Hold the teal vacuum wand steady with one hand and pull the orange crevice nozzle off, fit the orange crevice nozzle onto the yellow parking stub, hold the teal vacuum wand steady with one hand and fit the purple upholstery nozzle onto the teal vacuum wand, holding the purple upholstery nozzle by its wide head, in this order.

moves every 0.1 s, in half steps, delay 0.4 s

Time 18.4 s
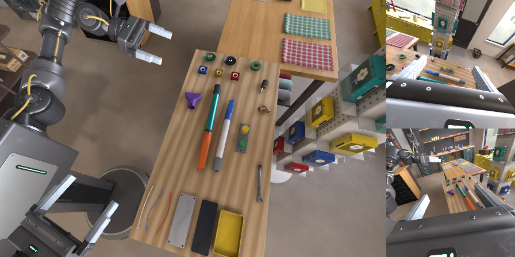C565 R445598260545519587589496455110e423616148 L478599365593529480481494402110e373603418

hold
R500496500 L500496500
R500486500e500486500 L500486500e500486500
R500470500e500472500 L500470498e500470500
R500456498e500458500 L498456498e502460500
R498450498e500452500 L498450498e504458500
R498454500e500454500 L500454500e504458500
R500456500e500454500 L500456500e502456500
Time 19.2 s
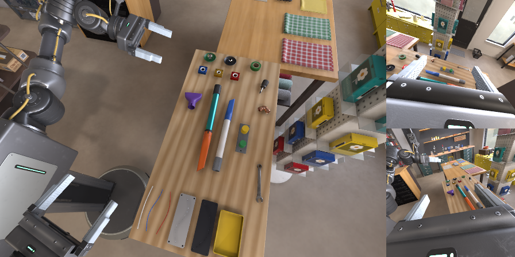C565 R446595260545519587589496455110e423615148 L478597365593529480481494402110e373602418

R500458500e500456500 L500456500e498456500
R500460500e500460500 L500460500e498460500
R500464500e500464500 L500464500e500464500
R500462500e500464500 L500462500e500462500
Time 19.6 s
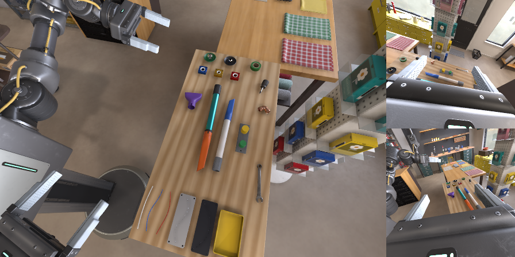C565 R445586260545519587589496455110e423605148 L478588365593530480481494402110e374594418

R500462498e500462500 L500462500e500460500
R498458498e500458500 L500458500e500458500
R500456500e500456500 L500456500e500458500
R500458500e500458500 L498458500e500460500
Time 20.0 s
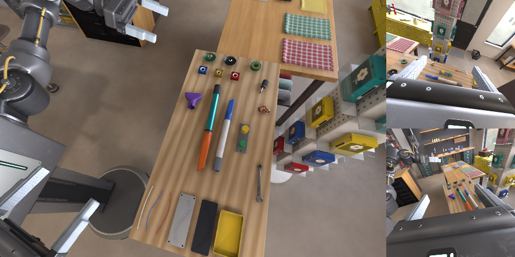C565 R446577260545519587589496455110e423597148 L478579365593529480481494402110e374585418

R500466500e500464500 L498464500e496460500
R498476500e500476498 L500476498e494466500
hold
L500498498
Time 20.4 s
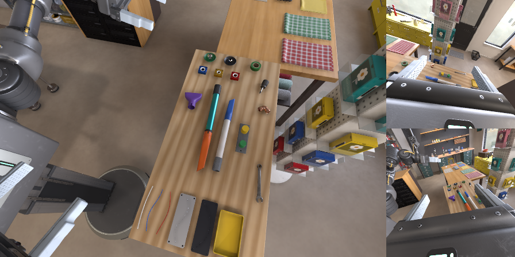C565 R446569260545519587589496455110e423588148 L478571365593529480481494402110e374577418

L500498500
hold
hold
L502510498504502502500
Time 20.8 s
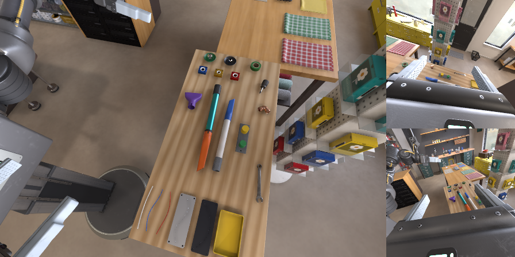C565 R445565260545519587589496455110e423583148 L478567365593529480481494402110e373570418

L506524496510506506460
L514544492516512510460
L522562490522516514460
R502500500 L524572488526518515471
L524574490528518517500
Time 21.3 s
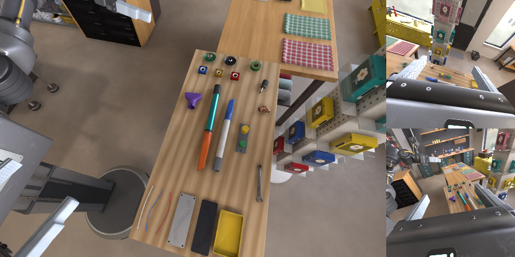C565 R445565260545519587589496455110e423583148 L478567365593530480480495402110e373570418

L522578488528518517500
L522576488528518517500
L522576490528518517500
L522576492528518517500
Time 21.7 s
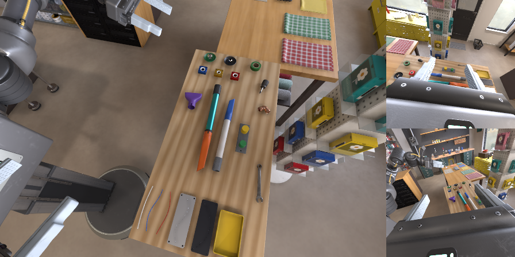C565 R445565260545519587589496455110e423583148 L482579363588541476470507405065e379571418

L522576492528518517500
L522574490528518517500
L522576490528520519500
L522576492528518517500
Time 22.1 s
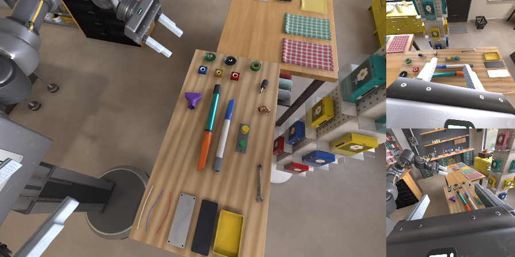C565 R445565260545519587589496455110e423583148 L487595360578557475456522413064e390573418

L522576492528518517500e581546472
L522576492528518517500
L522574492530518517500
L522574492530518517500
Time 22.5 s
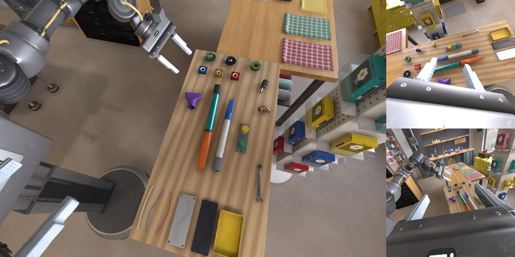C565 R445565260545519587589496455110e423583148 L492611358566571477441531426064e406580415

L524570494530518517500
L522574494528518517500e557488467
Re500500502 L520572496528518515500e555490463
L520572494528518517500
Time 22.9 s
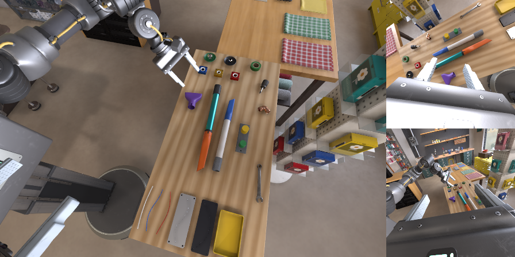C565 R446565260545519587589496455110e423583148 L496627357554583485427536442064e421587409

L520574494528520517500
L520574494528520517500
L522572496528518517500
L524568494528518515500
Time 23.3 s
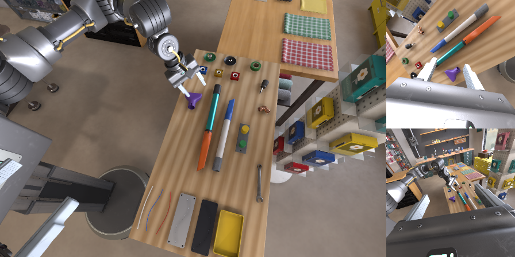C565 R446565260545519587589496455110e423583148 L501642355542591497416537460064e433585401

L522570494528518515500
L522572494528520517500
L522570496528518517500e560474415
Re500498500 L522570496528518515500e566444393
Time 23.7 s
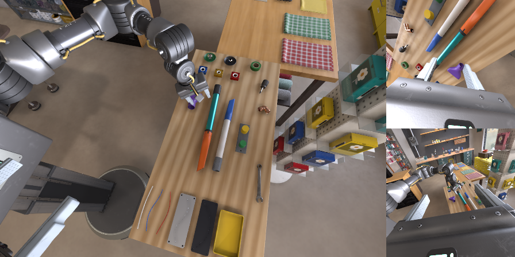C565 R446565260545519587589496455110e423583148 L506658354530595511407531480064e446587390

L526564497530520515500e560470387
L526564497530520517500
L520568496528518517500
L522564498526518515500
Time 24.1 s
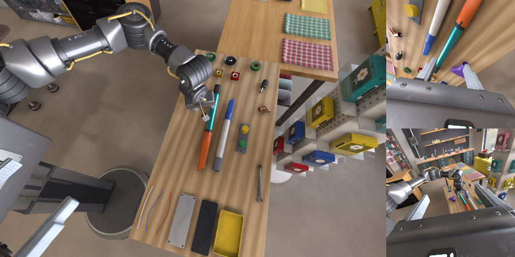C565 R446565261545519587589496455110e423583148 L510673353520594526402521498064e458589375

L514550498520514512500
L508534498512508508500
L502516498506504502500
hold
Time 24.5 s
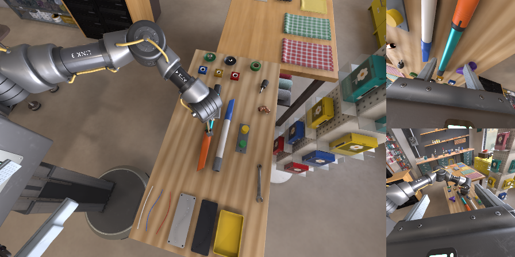C565 R445565260545519587589496455110e423583148 L516687352514589543401508515064e468590352

hold
L498502502
hold
hold
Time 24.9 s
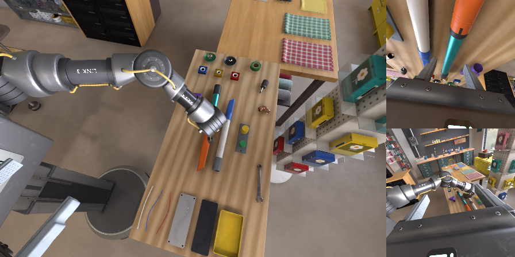C565 R446565260545519587589496455110e423583148 L519694352512585551403500522064e470598341

L500514502
L500528504
L498544506
L500550510
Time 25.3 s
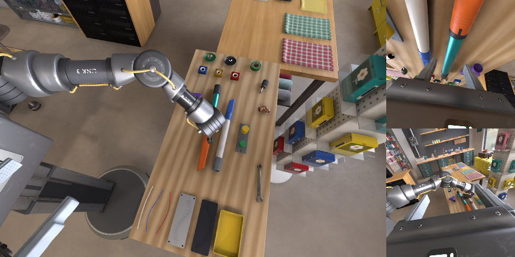C565 R446565260545519587589496455110e423583148 L519694352512585552403500523064e470598341

L502550512
L504542512500500500500
L502532512
L502524510
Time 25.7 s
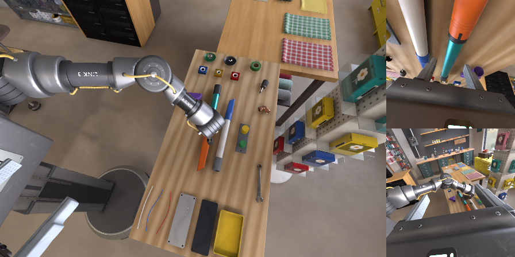C565 R445565260545519587589496455110e423583148 L519700353512585552403500523064e470602339

L500514504
hold
hold
L500500502500500500460
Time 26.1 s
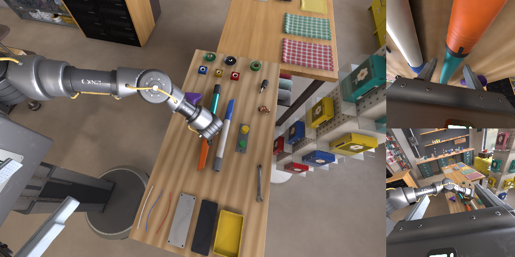C565 R446565260545519587589496455110e423583148 L519709355512585552403500522064e468610336

L500498502500500500460
L500500500500500500460
L500500500500500500460
L500500500500500500464
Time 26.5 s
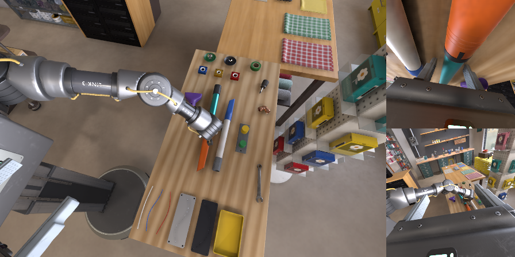C565 R446565260545519587589496455110e423583148 L519711356512585552403500522064e468612336

hold
hold
hold
hold
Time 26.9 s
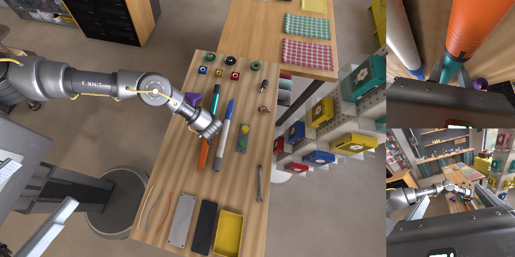C565 R445565260545519587589496455110e423583148 L519711356512585552403500522035e468612336

hold
L496484496
L494466494
L492436488
L486416484500498502500
L482418480498492502500
L480436480496484502500
L478464476492474504500
L478484474488466506500
